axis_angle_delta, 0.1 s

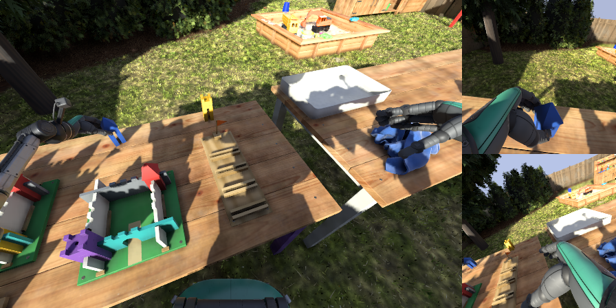R 417 -337 300, 14 81 -57, 98 -18 -1, 96, tips 15 -12 123, 21 106 124, 4 106 125, -13 107 122, -28 104 102. L 670 493 78, 43 -49 -76, -75 -66 0, 40, tips 17 -17 125, 21 -72 125, 4 -72 125, -13 -86 122, -28 -88 109. Base. Head 0 41. Camera 147 0 550, 64 0 -77, 0 -100 0

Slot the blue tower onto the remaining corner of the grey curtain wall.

right position: 0.0 0.0 0.0; thumb: 0.0 0.0 0.0
left position: 0.0 0.0 0.0; gripper: 2.4; thumb: 0.0 -1.1 -0.1; index: -0.1 0.9 -0.2; middle: 0.0 0.9 -0.2; ring: 0.0 0.0 0.0; little: 0.0 -0.1 0.0
base: 0.0 0.0 0.0
